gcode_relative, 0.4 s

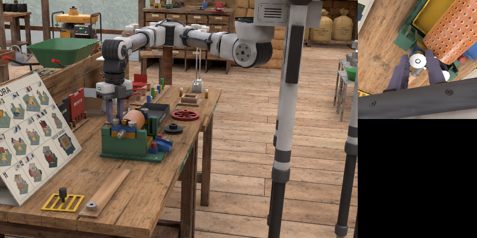R 662 188 935, 0 0 -100, -62 -78 0, 27. Base. Camera 191 1586 1399, 17 -94 -30, -98 -19 2

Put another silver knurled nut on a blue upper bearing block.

G91 G1 X-0.2 Y-0.3 Z0.0 A0.1 B0.1 C-0.1 S42.0
